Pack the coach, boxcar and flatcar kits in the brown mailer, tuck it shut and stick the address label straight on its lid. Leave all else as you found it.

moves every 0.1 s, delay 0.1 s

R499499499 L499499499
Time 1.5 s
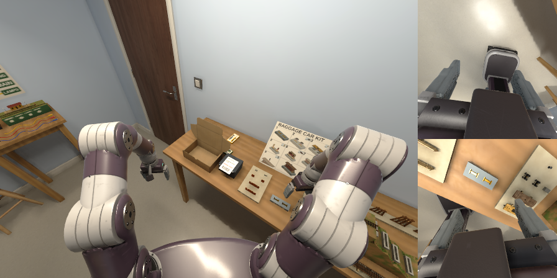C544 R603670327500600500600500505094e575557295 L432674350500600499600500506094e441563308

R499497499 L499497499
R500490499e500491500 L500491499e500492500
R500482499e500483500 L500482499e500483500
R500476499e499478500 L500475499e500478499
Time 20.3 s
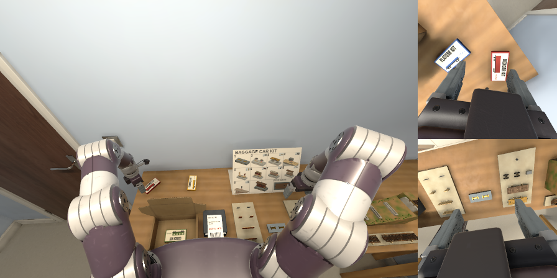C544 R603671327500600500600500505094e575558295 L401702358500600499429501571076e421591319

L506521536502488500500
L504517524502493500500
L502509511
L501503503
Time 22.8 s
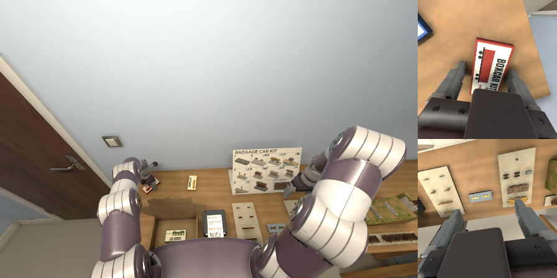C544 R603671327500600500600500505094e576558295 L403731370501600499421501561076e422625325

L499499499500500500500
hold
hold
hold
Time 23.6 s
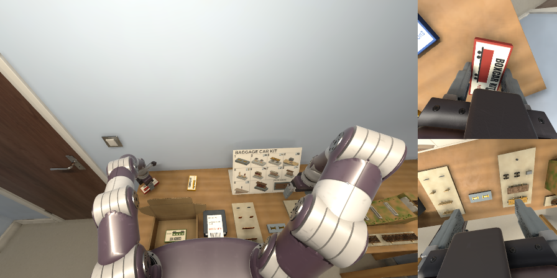C544 R603671326500600500600500505094e576558295 L401723365500600501427500568054e420612323

L488471455499515500500
L488475452499515500500
L488478451499515500500
L489480449498516500500
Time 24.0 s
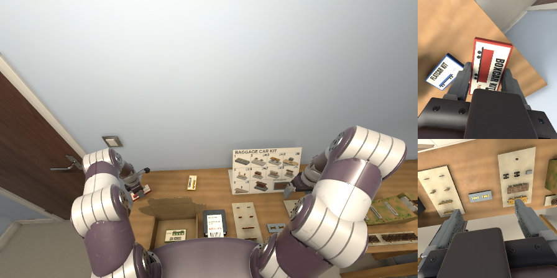C544 R603671327500600500600500505094e576558295 L397713348500600501442499581054e416598317

L491481449498516500500
L493482449499515500500
L496483448499515501500
L500484447499515501500
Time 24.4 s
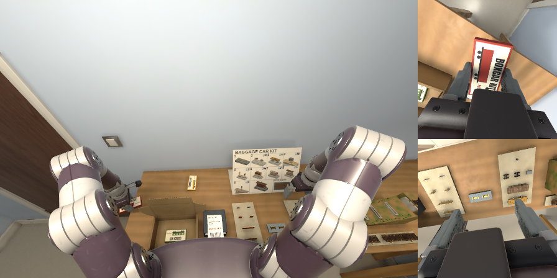C544 R603671327500600500600500505094e576558295 L394705326500600501462499593054e411585306

L507485447498516500500
L515486450498515500500
L526489456499514500500
L536493463499513500500
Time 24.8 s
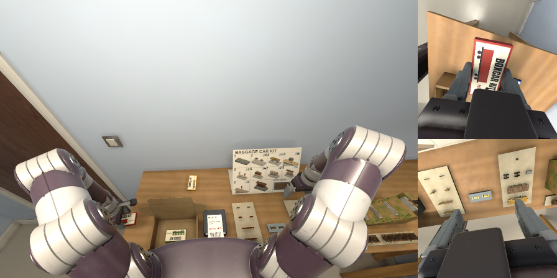C544 R603671327500600500600500505094e576558296 L398699306499600501484499599054e410575295

L545498473499509499500
L551501484499504499500
L553504492
L554505497
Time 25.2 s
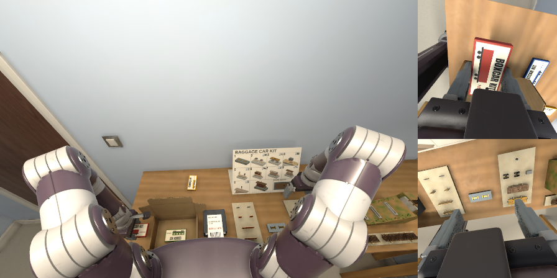C544 R603671327500600500600500505094e576558296 L418699296499600500495500600054e418571294

L555506500
Re500501500 L554508502e548510525
L553509504501500498500
L550510506
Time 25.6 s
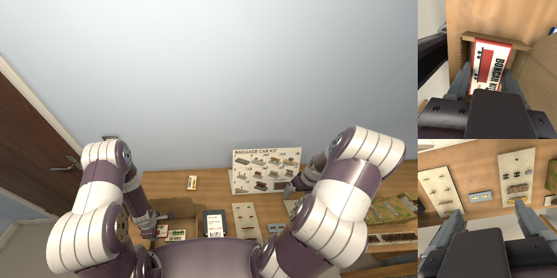C544 R603671327500600500600500505094e575558295 L441702297498600499495501600054e437574304

L539510505
L527509503
L513505502
hold
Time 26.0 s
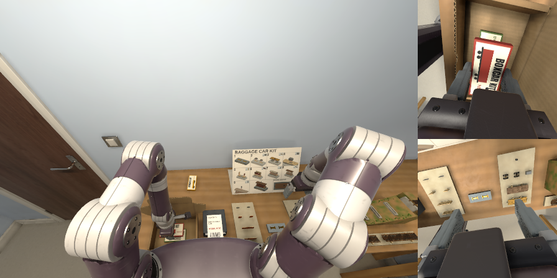C544 R603671327500600500600500505094e575558295 L456706299499600500496500600054e457579309

hold
hold
L499512499
L499525499
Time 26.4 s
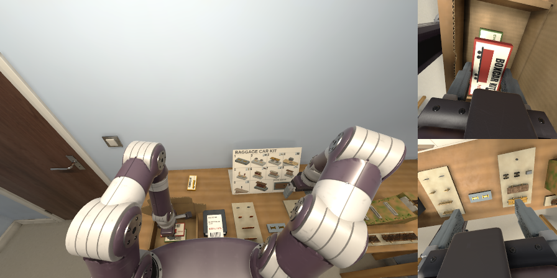C544 R603671327500600500600500505094e575558295 L456707299500600500495500600054e458579309

L499531499
L499531500501500499500
L499527499
L499522498
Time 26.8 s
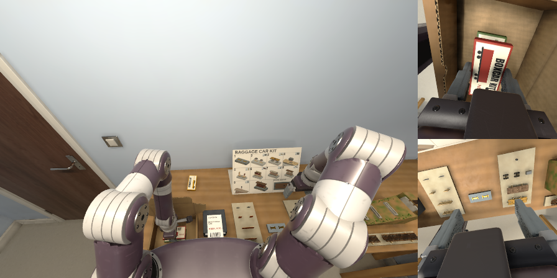C544 R603671327500600500600500505094e575558295 L456720299500600500495501600054e457593314

L499517498
L499512499501500500514
L499506499
hold
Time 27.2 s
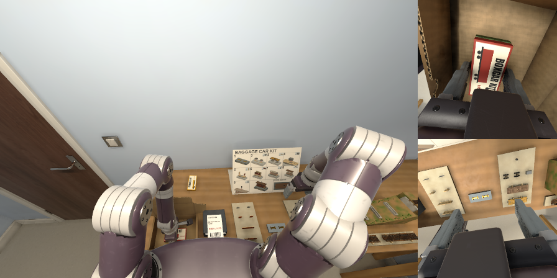C544 R603671327500600500600500505094e575558295 L456727299500600500495500600068e458602316

hold
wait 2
L497485498
L492470497
L480462494
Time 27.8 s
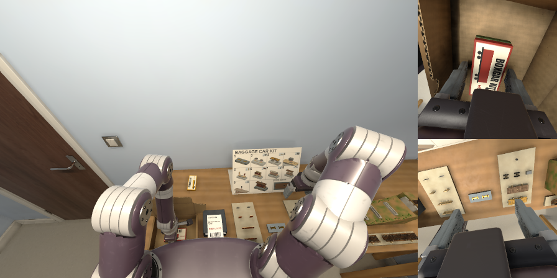C544 R603671327500600500600500505094e575558295 L455725299500600501495499600068e457600316

L469460492
L460462490
L454467490499500501500
L450471492
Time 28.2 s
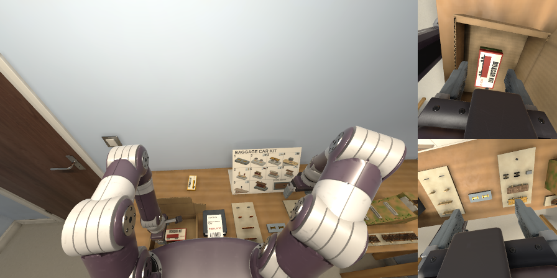C544 R603671327500600500600500505094e575558295 L444708296501600501495499600068e441583309

L450474495
L448476499
L452480502
L470488502
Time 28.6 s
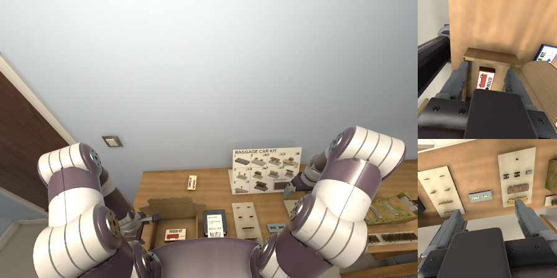C544 R603671327500600500600500505094e576558296 L423697294501600501496499600068e421570295

L489495501
hold
L499498501
hold
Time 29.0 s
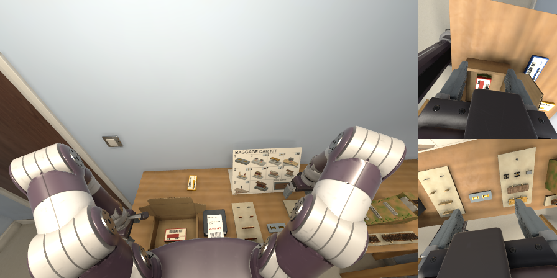C544 R603671327500600500600500505094e576558295 L416694295501600500496500600068e418567291

hold
L499500499
L494498502500500500508
L477491512
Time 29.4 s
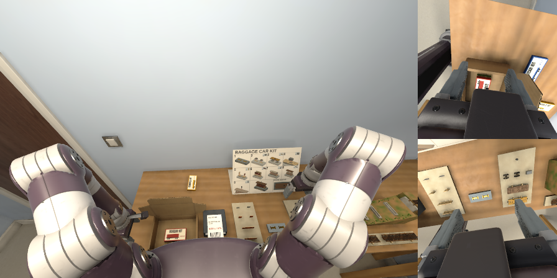C544 R603671327500600500600500505094e575558296 L415694295500600500495500600068e418567291

L463486524
L464488535500501500500
L473492544
L485496549
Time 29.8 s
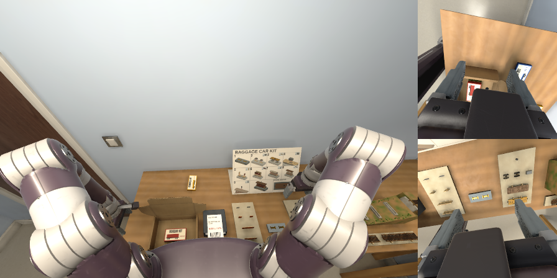C544 R603671327500600500600500505094e576558296 L402689307500600500496500600076e414565295

L496501552
L510508550
L522514545501501500500
L533520535
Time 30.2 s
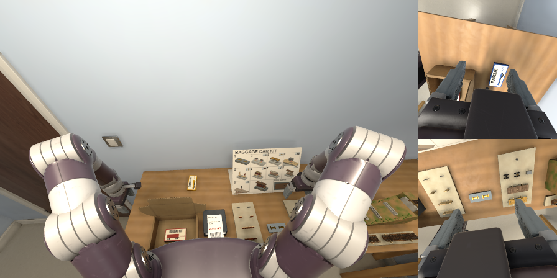C544 R603671327500600500600500505094e576558295 L400691327500600499496501600076e417570303

L541525524
L545527514
L544528508
L534524503
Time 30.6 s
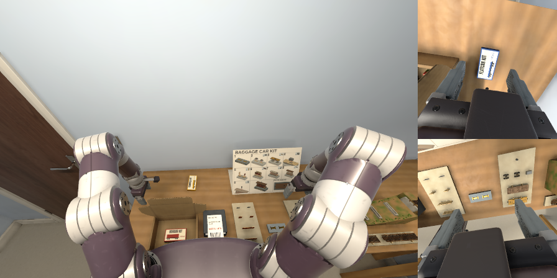C544 R603671327500600500600500505094e575558295 L416701339500600499497501600076e427579315

L523519499
L511511498
hold
hold
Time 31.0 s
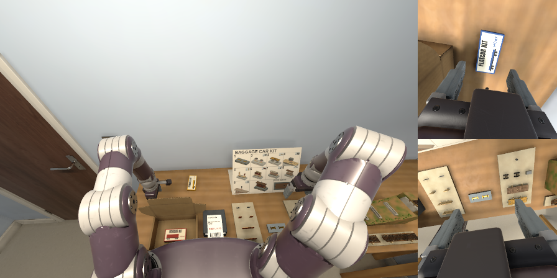C544 R603671327500600500600500505094e575558295 L426709340499600500497500600076e432585320

L500499498
hold
hold
L500508500
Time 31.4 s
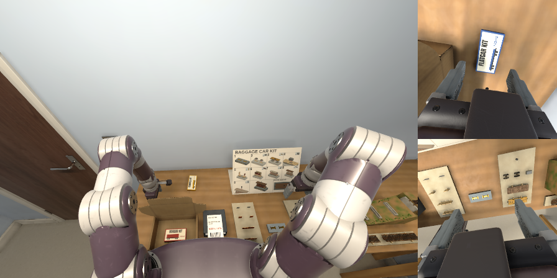C544 R603671327500600500600500505094e575558295 L427709340500600500497500600076e433585320

L501520501
L501529501
L500532500
L500530500
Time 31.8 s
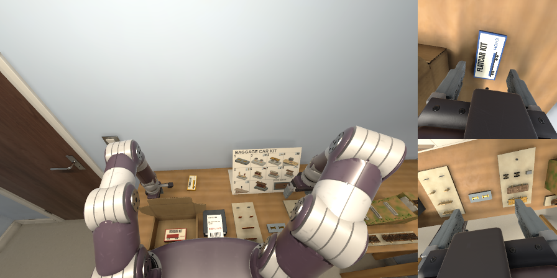C544 R603671327500600500600500505094e575558295 L427719340500600499497501600076e432592322

L500526499
L500519499
L500514499
L500508499
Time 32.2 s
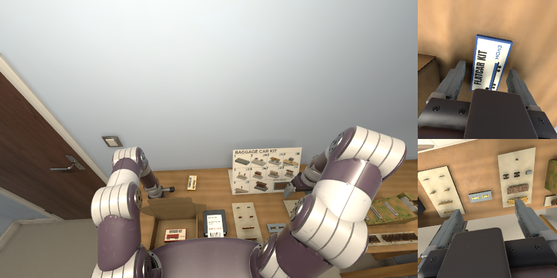C544 R603671327500600500600500505094e575558295 L427730340500600500497500600076e432603325

hold
L499500499
L499500499500500500468
hold
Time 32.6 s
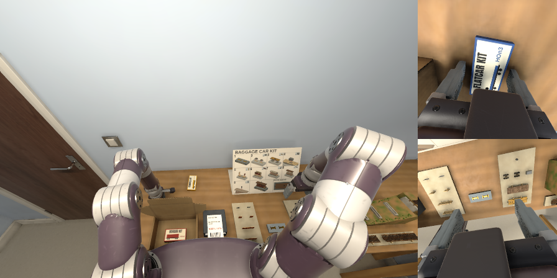C544 R603671327500600500600500505094e575558295 L427731340500600500497500600071e432606325

L500499499
hold
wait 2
L493486500
L485473500
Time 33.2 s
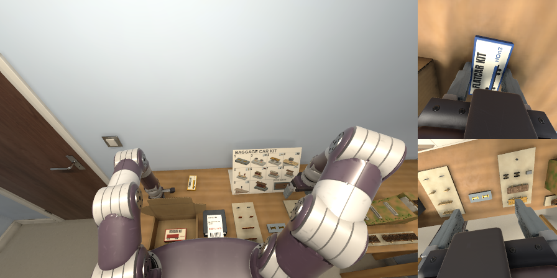C544 R603671327500600500600500505094e575558295 L427731340500600500497500600054e432606325

L471468498
L459468495
L453470491
L451473486
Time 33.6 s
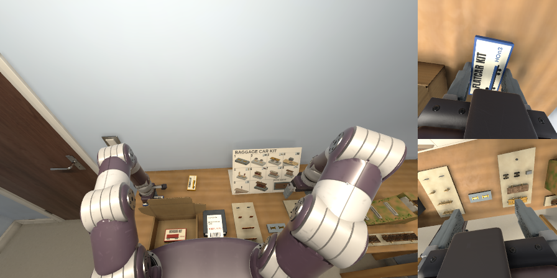C544 R603671327500600500600500505094e575558295 L416719340500600500497500600054e424595320

L455475478499499500500
L461476468
L473478458
L485480450
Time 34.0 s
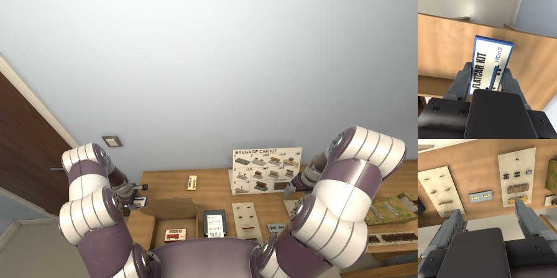C544 R603671327500600500600500505094e576558295 L398708331501600500496500600054e412585310

L498483447
L510486447
L522489450499499500500
Re500501500 L533492455e504486488
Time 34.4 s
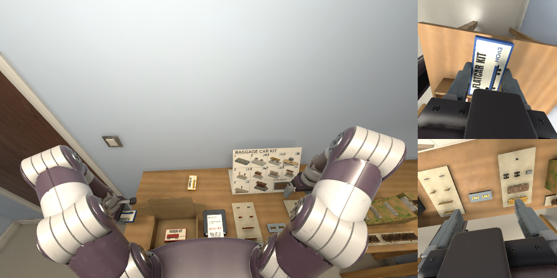C544 R603671327500600500600500505094e576558295 L396700310500600501496499600054e408575298

L543496465e510492498
L550499475e517498507
L553502486e527504518
L556504494e537508527
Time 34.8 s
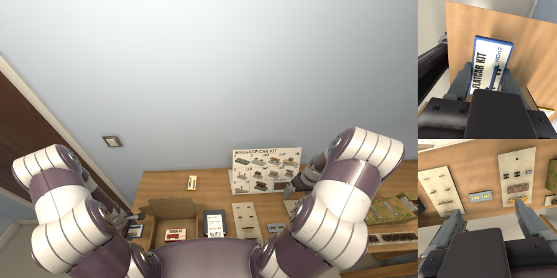C544 R603671327500600500600500505094e575558296 L413699295500600500496500600054e413571296

L557506501e547511532
L556507505
L556509508
L553510510501500498500
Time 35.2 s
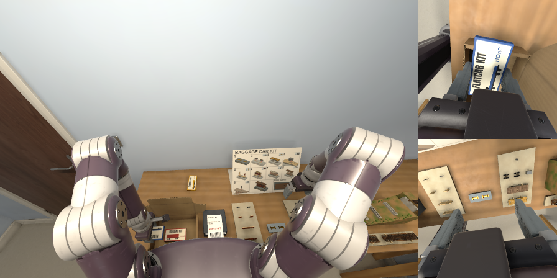C544 R603671327500600500600500505094e575558295 L440702295499600499495501600054e441577312

L541510508
L528509506
L514506503
L504502501
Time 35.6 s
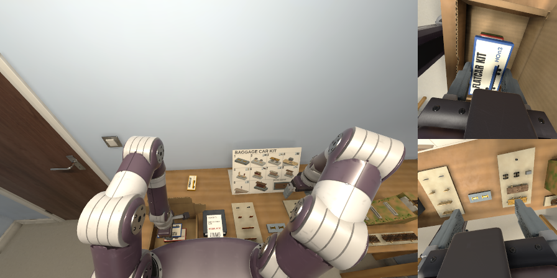C544 R603671327500600500600500505094e574558295 L454705298499600499495500600054e456580314

hold
hold
L498510501
L498521502
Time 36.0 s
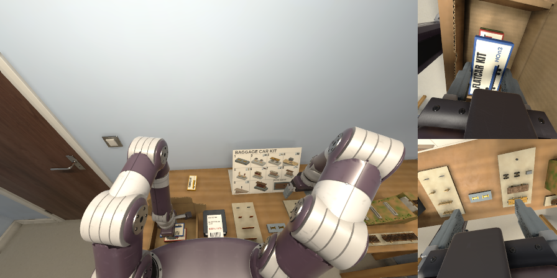C544 R603671327500600500600500505094e575558295 L456706299500600500495500600054e458580314

L499527501
L499526500
L499523499501500500500
L499519499
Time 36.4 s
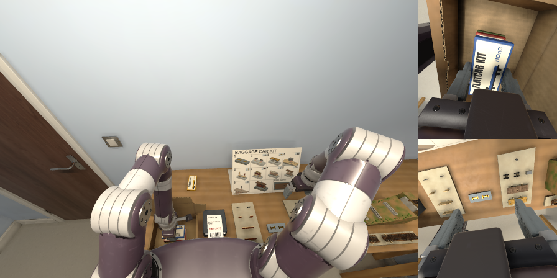C544 R603671327500600500600500505094e575558295 L456717300500600499496501600054e458592319

L499514499
L499510499501500500515
L499505499501500500514
hold
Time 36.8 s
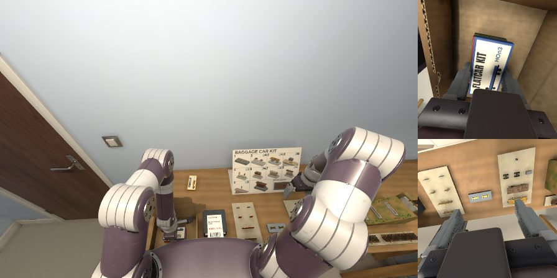C544 R603671327500600500600500505094e575558295 L456724300500600500496500600068e458600321

hold
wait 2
L500490499
L500479499
L499471499
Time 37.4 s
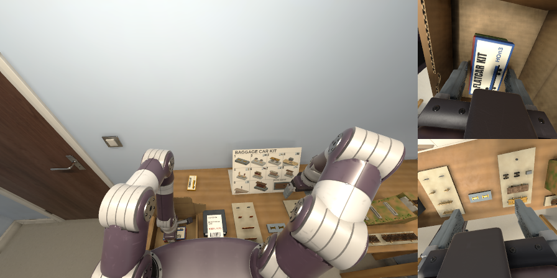C544 R603671327500600500600500505094e575558295 L456723300500600501496499600068e458599320

L499467499
L499472499
L499480498
L499489499
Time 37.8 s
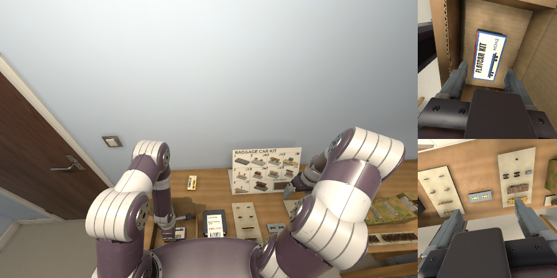C544 R603671327500600500600500505094e575558295 L456710300500600501496499600068e457585316

hold
hold
hold
B495503500
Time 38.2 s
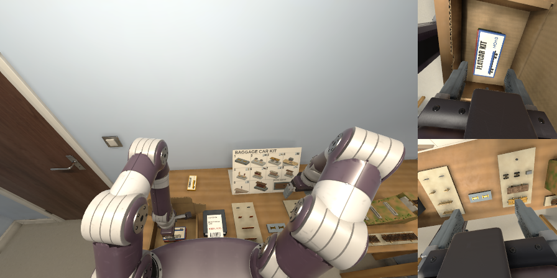C544 R603671327500600500600500505094e575558295 L456708300500600501496499600068e457582315

B486509500
B476515499
B467521499
B460526499
